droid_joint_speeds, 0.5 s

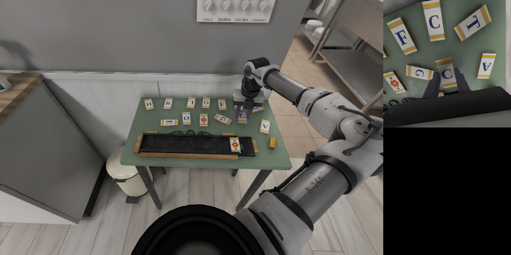R joints 59 97 -100 86 -83 80 -153, 792 -168 47, 1 -1 -100, -3 -100 1, 34. Torso joints 607. Camera 247 7 594, 64 5 -77, 8 -100 0

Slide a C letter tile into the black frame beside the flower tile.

[0.49, 0.09, 0.03, 0.68, -0.03, -0.06, 0.07, 0.79, 0.000]
